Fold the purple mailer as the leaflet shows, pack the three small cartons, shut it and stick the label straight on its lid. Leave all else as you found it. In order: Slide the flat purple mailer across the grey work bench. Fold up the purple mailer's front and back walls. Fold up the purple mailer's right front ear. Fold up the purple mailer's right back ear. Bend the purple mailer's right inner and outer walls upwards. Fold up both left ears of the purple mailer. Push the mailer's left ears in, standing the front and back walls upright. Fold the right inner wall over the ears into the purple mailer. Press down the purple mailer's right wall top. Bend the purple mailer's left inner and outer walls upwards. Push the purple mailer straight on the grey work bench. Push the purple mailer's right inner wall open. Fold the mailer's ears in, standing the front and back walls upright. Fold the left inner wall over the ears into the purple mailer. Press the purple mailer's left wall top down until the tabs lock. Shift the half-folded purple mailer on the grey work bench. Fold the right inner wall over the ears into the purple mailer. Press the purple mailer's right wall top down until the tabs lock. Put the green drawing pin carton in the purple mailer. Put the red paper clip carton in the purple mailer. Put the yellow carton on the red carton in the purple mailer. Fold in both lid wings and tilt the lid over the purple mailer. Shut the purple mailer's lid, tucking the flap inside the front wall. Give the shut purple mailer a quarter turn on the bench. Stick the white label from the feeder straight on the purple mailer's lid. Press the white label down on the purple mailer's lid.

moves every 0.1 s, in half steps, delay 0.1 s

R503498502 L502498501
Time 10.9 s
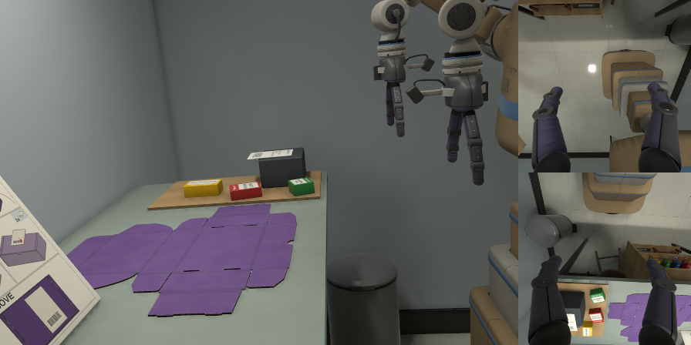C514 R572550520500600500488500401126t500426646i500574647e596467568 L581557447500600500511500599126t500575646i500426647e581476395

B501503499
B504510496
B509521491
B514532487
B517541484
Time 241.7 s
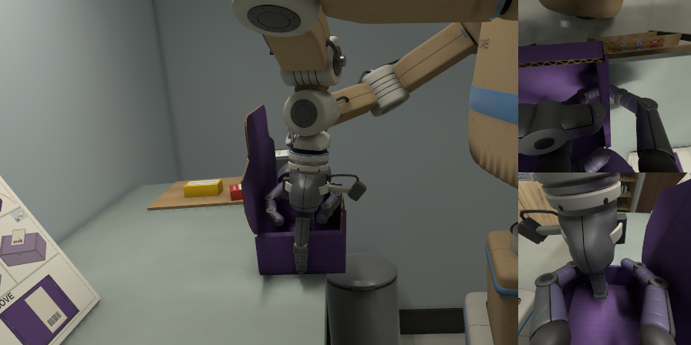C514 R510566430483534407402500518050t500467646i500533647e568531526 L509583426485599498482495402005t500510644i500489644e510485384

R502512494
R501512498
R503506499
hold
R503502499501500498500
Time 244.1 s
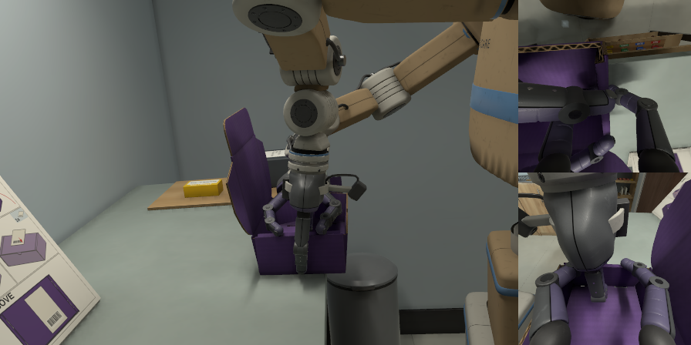C514 R509569428484532407402500517050t500466646i500532646e568532523 L509583426485599499482496402008t500511645i500487646e510485384

L501492498503500499500t500508500i500493500
Rt500501500 L501494498503500499500t500506501i500494501
L501496498i500495501
hold
hold
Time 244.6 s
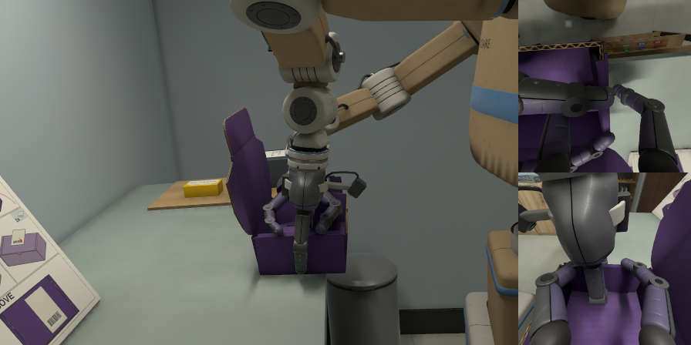C514 R510569428484532407402500517050t500466646i500533646e568532523 L509582426486599501482499402027t500520646i500477647e509484382

Li500501500
hold
L499498497i500502500
Li500502500
Li500503500
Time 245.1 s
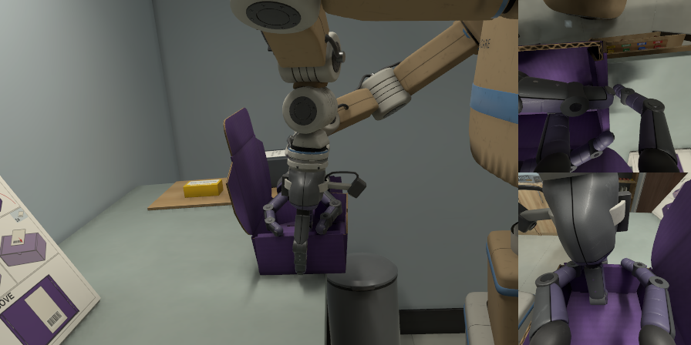C514 R510569428484532407402500517050t500466646i500533646e568532523 L509582426486599501482499402028t500521646i500476647e509484382

hold
Li500503499
Li500503499
Ri500503501 Lt500497500
R505514503e498496503 L501500498t500495500i500501500
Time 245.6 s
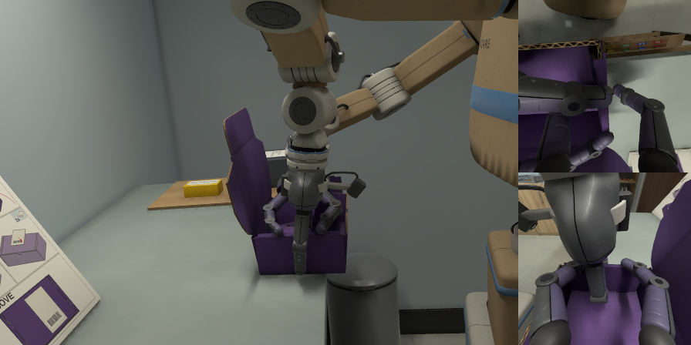C514 R510569428484532407402500517050t500467646i500533646e568532523 L509582426486599501482499402027t500521646i500478647e509484382

R503508502
R503502499 L501500498t500496500
R503496499 L501500498t500496500
R504488505 Lt500496500
R505478510t500499500i500502500 Lt500496500
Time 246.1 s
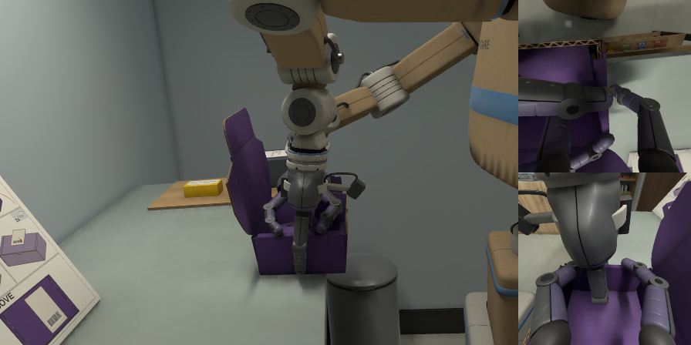C514 R510569428483533407402501518050t500467646i500534647e568531524 L509583426486599501482499402020t500515646i500478647e509484382

R510476528 Lt500496500
R515480550i500499499 Lt500499499i500504499
R520484572i500498499 Lt500496498i500509497
R521484585 Lt500494497i500512496
R521488592 Li500510497
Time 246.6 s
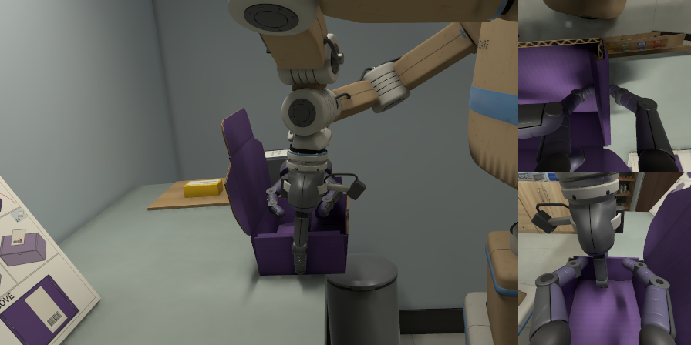C514 R512565438483534407402500518051t500466646i500534647e571529532 L509583426486599501482499402018t500512646i500479647e509484382

R518492593i500499500e533476552
R516496592e529474547 Lt500495498
R516498592e529476540
R515502586e524480532 Li500507498
R511504574e516482523
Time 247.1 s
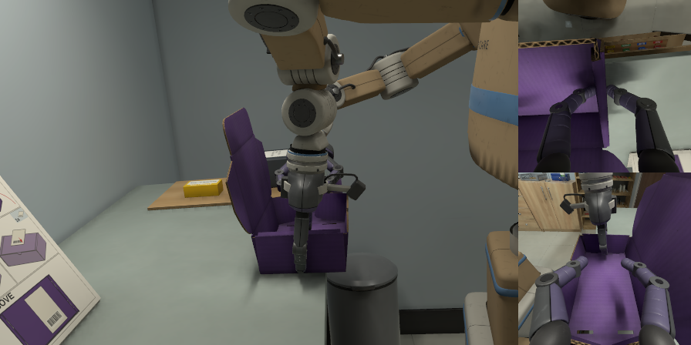C514 R516563462483534407402500518050t500466646i500533646e581524546 L509583426486599501482499402012t500510645i500482646e509484382

R510512561e510486514
R506516554
R504514531
R502506511
hold
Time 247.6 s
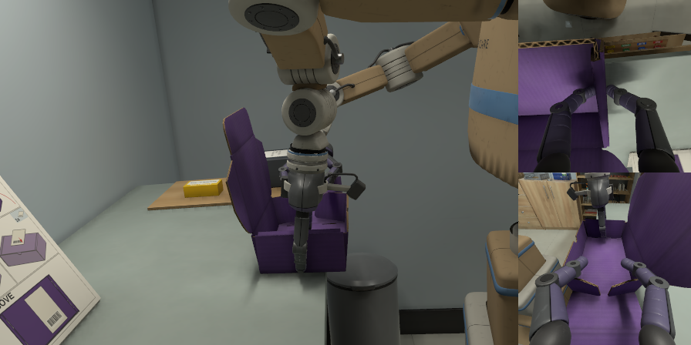C514 R518566478483533407402500518050t500466646i500533646e585521551 L509583426486599501482499402011t500510645i500482646e509484382

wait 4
R501498496
hold
hold
hold
R502508501
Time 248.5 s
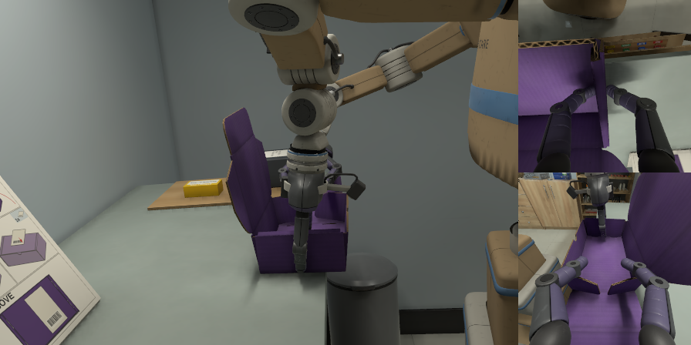C514 R518567478483534407402500518050t500466646i500533646e584521550 L509583426486599501482499402011t500509645i500482646e509484382

R502518504502500501500
R503520502
R502516501
R501516498
R503516499
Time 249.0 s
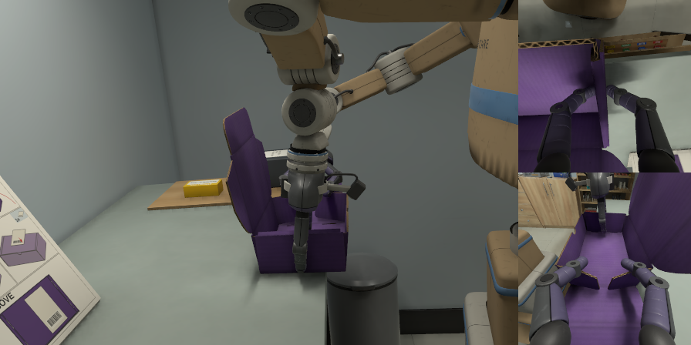C514 R518571479483534407402500518050t500466646i500533646e584522549 L509583426486599501482499402011t500509645i500482646e509484382

R503516499t500501500
Lt500496499i500507498
hold
Rt500498501i500501501 Lt500496499
Ri500502501 Lt500495498
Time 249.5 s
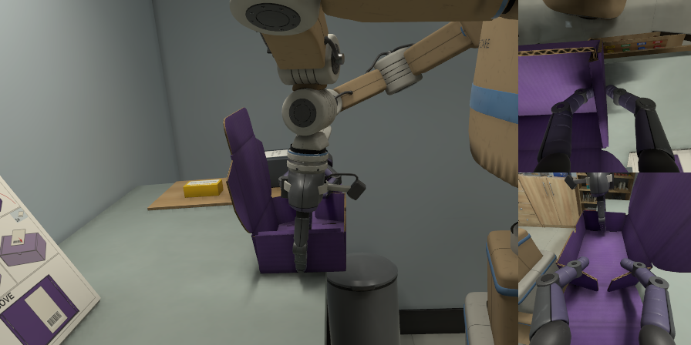C514 R518572479483534407402499518047t500468646i500532646e583523549 L509583426486599501482498402008t500509645i500485646e509484382

Rt500500501i500500501
R506512499501500496500t500503500i500496500
R506514499500500493500t500509498i500487497
R507514497499500490500t500514496i500480494
R506514499499500490500t500512497i500483496
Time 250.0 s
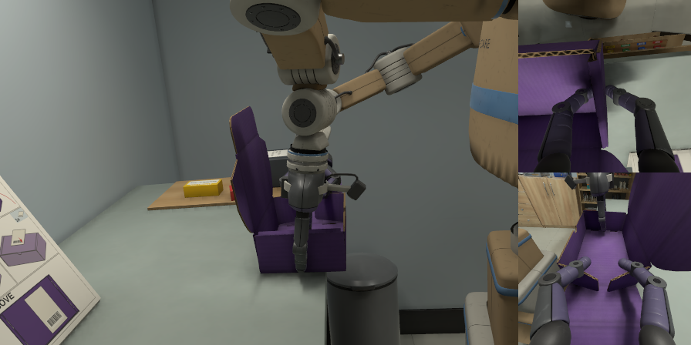C514 R518572479484534407402500517036t500473645i500526645e583523549 L509583426486599501482498402006t500508645i500486645e509484382

R506512499499500490500t500504499i500493499
R508512498499500490500t500496502i500501502
R511512498499500490500t500488503i500513504
Ri500515504
Rt500491502i500515503
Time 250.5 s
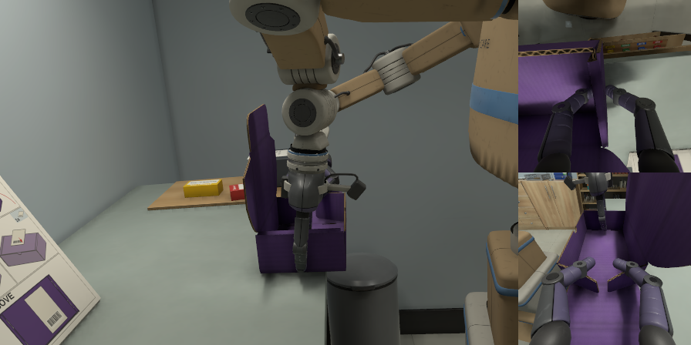C514 R518572479485534407402504517028t500477645i500521645e582522548 L509583426486599501482499402006t500508645i500486645e509484382

Rt500492501i500514502
Rt500492502i500515502
R501498498500500500500t500492501i500515502 L501498498
Rt500492502i500515502
Rt500494501i500513501 Lt500495499
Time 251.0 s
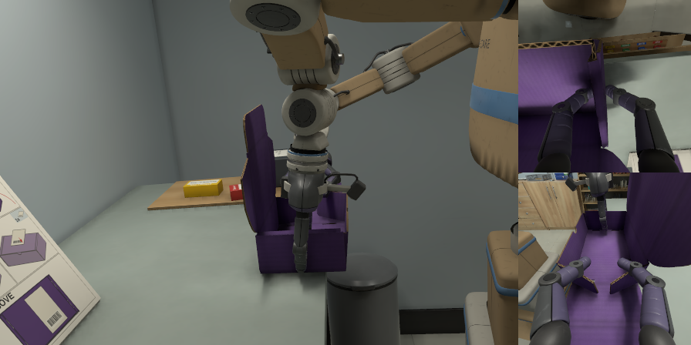C514 R518572480486534407401504517046t500469646i500531647e582522548 L509583426486599501482499402006t500508644i500486645e509484382

Rt500499500
Rt500501499i500505500
R502504497t500502499i500503500 Lt500493497i500510497
R505514496499502494500t500502500i500501500 L501498498500498500500t500490495i500515494
R506520494501502491500t500502500i500499500 Lt500490495i500516494
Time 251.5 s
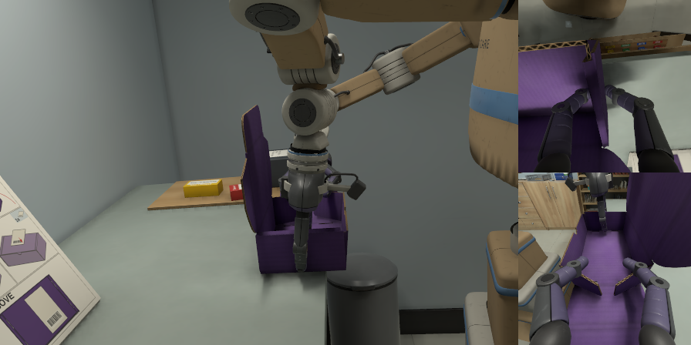C514 R518572479485533407401504517052t500467646i500536647e582522548 L509583426486599501482499402005t500507645i500485646e509484381

R508520495t500503500i500499500 Lt500489495i500516493
Ri500499500
Ri500499500
Ri500498500
R507518497500500493500t500499500i500501500
R505520496501500496500t500498500i500501500
R505520496499500497500i500501500
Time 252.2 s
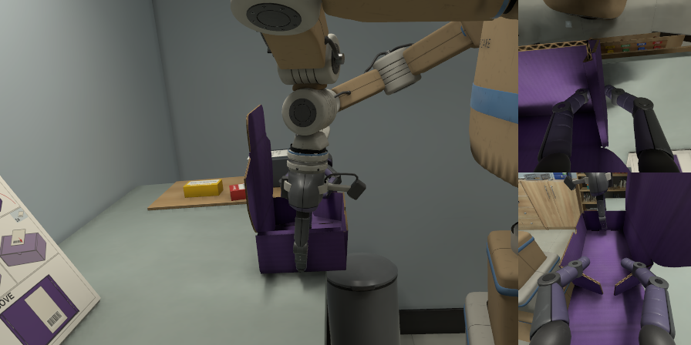C514 R518572479485534407402504517047t500469646i500533647e582522548 L509583426486599501482499402004t500506645i500486646e509484382

R505522496500500500500i500500501
R505522496502500501500
R504522493501500503500
R504522493501500503500t500499500i500501500
R506522494
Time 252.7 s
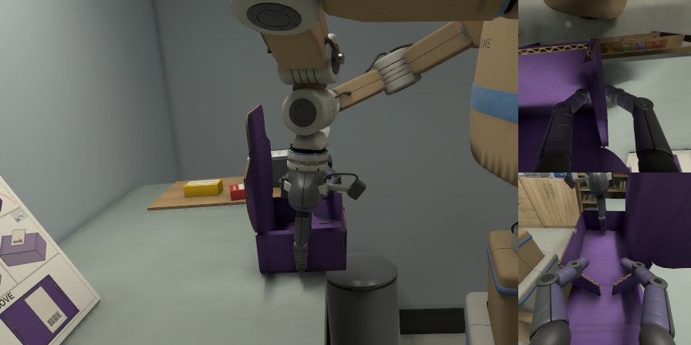C514 R517572479484534407401501517046t500469646i500531647e582523548 L509583426486599501482498402004t500506645i500486646e509484382

Rt500497501
Rt500496501
Rt500495501i500503500
Rt500495501 Lt500485492i500523489
Lt500479487i500532482
Rt500495502 Lt500478487
Rt500494502i500504501 Li500533482
L503498499497500501500
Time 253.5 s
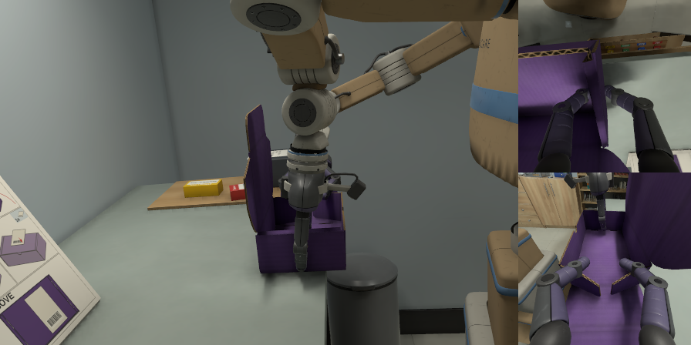C514 R517572479484534407401500517045t500469645i500531646e582523548 L509583426486599501482498402003t500505644i500486645e509484382

L503500499
Rt500494501i500505501 L502502501494500501500
L502502501494500501500
L502502501493500500500
L502502501493500500500
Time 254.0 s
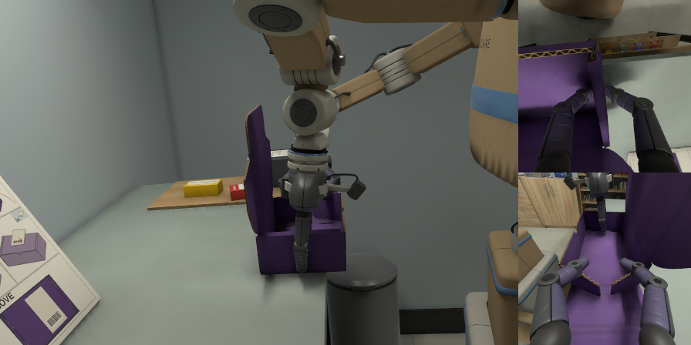C514 R517572479484534407401500517046t500468646i500531647e582523548 L509583426485599498483495402003t500506645i500487645e510485384

L502500501494500501500
Ri500505500 L501502498
Rt500493500 L501502498
hold
hold
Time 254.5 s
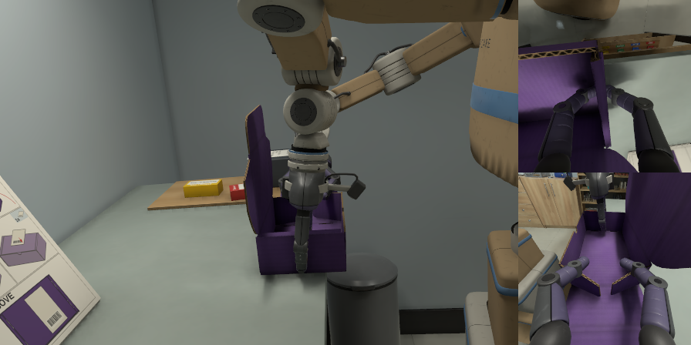C514 R517572479484534407401500517047t500468646i500531647e582523548 L509583426485599494483491402003t500506645i500487645e511485387

hold
Rt500494501
R508520495t500493501i500507500
R508510495500500500500
R508498495501498498500t500492502
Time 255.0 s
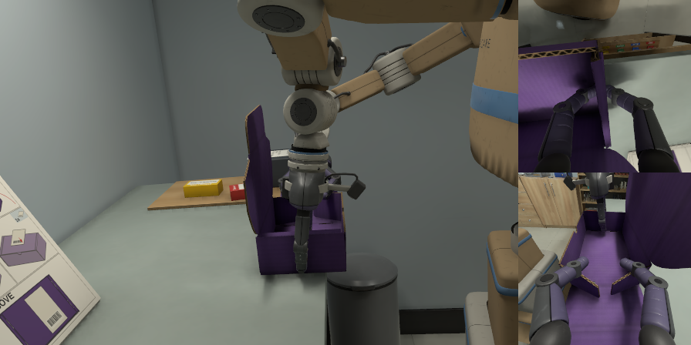C514 R517572479484534407401500517048t500467645i500532646e582523548 L509583426485599494483491402003t500506645i500487645e511485387

R504482491500496500500i500507501
R500470481i500505501
R496462455499498502500t500506498i500493499
R494468429t500514497i500482497
R491480408t500505499i500496500
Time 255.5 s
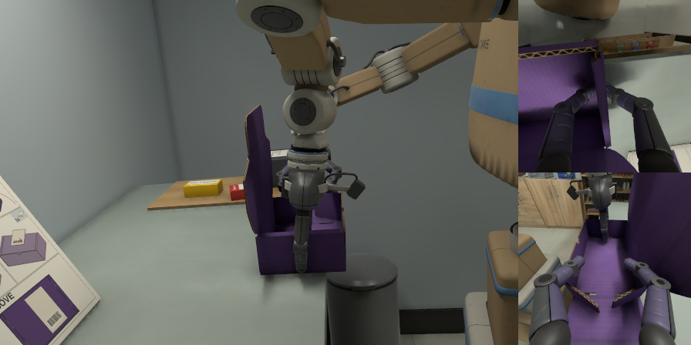C514 R517567473487534407401501514055t500463646i500535647e581522548 L509583426485599494483491402003t500506645i500487645e511485387

R487492399t500504500i500495500
R488498397t500496501i500507501
R488498404i500504500e467514455
R489502407
R487504413t500499500
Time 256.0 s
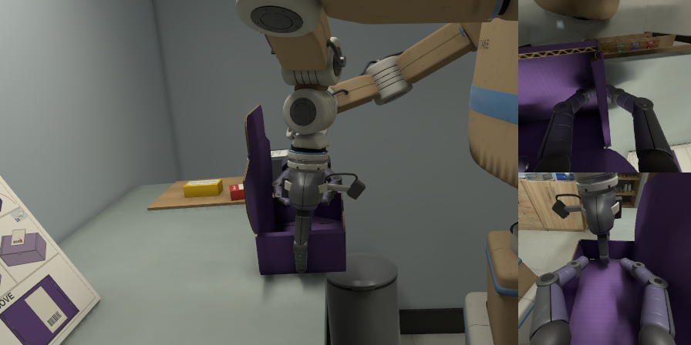C514 R514566448487534407401501514048t500467646i500532646e574526538 L509583426485599494483492402003t500506645i500487645e511485387

R489504429
R492504442
R493504448
R492504457
R496502473
